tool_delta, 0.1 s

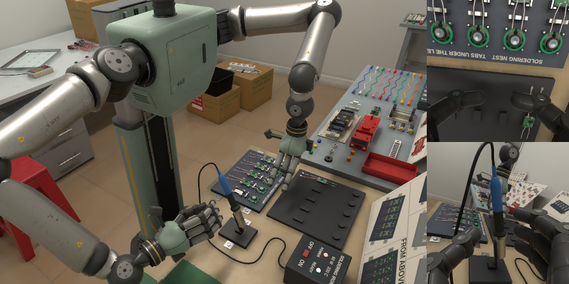R -36 588 543, 75 -10 65, 56 -42 -71, 38, tips 0 -29 145, 23 27 146, 0 27 146, -23 27 147. L 221 659 764, -1 100 -3, 57 4 82, 27, tips 0 23 129, 23 -103 129, 0 -21 130, -23 -103 129. Base. Camera 711, -2 57 82, 100 4 0

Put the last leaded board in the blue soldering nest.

R500500500500500500501t500500500i500501500m500500500r500500500 L457530502499500500499t500500500i500500500m500500500r500500500 B500500500
